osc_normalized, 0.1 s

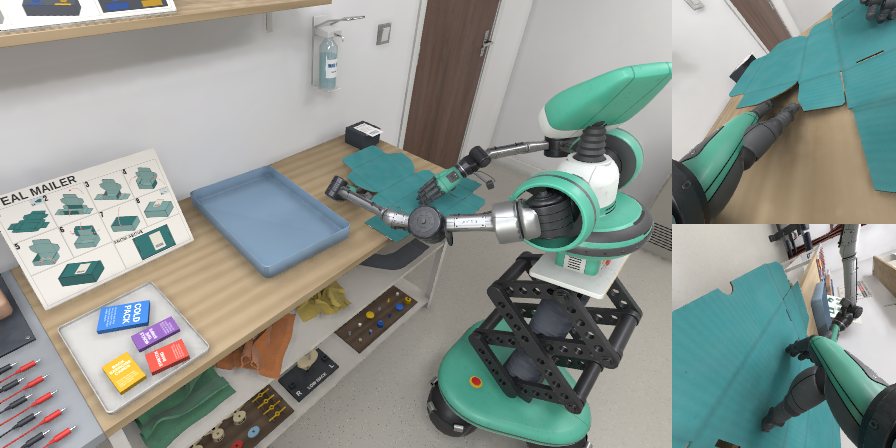R 507 -30 793, 51 2 -86, 1 100 3, 96, tips 13 -14 122, 18 106 124, 4 106 126, -13 107 122, -28 104 102. L 696 222 759, 8 -16 -98, -45 88 -18, 47, tips 69 -88 87, 34 -145 95, 6 -155 101, -23 -148 93, -49 -123 82. Base. Camera -104 1180 1643, 53 -59 -61, -72 -70 5

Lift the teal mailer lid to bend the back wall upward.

[0.000, 0.000, 0.000, 0.000, 0.000, 0.000, -0.89, 0.005, 0.006, 0.006, 0.007, 0.000, -0.001, 0.000, 0.000, 0.000, 0.000, 0.000, 0.000, 0.000, 0.000, 0.000, 0.001, 0.000, 0.005, 0.000, 0.000, 0.000, -0.02, 0.000, 0.000, 0.000, 0.007, -0.005, -0.004, 0.000, 0.000, 0.000, 0.000, 0.000, 0.000, 0.000, 0.000, 0.000, 0.000, 0.000, 0.000]
